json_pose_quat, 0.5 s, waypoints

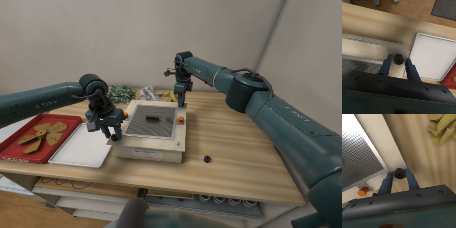R 650 -195 135, 1 0 -100, 85 -53 1, 36. L 494 119 135, 0 0 -100, 36 93 0, 36. Base. Camera 112 -19 534, 74 -17 -65, -22 -98 0
{"right": {"position": [0.650, -0.195, 0.135], "rotation": [0.002, 0.876, 0.482, 0.003], "gripper": 0.036}, "left": {"position": [0.494, 0.119, 0.135], "rotation": [0.001, 0.184, 0.983, 0.001], "gripper": 0.036}, "base": [0.000, 0.000, 0.000]}

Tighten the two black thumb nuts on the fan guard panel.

{"right": {"position": [0.649, -0.196, 0.135], "rotation": [0.002, 0.455, 0.891, 0.002]}, "left": {"position": [0.494, 0.119, 0.134], "rotation": [0.004, -0.399, 0.917, 0.000]}}
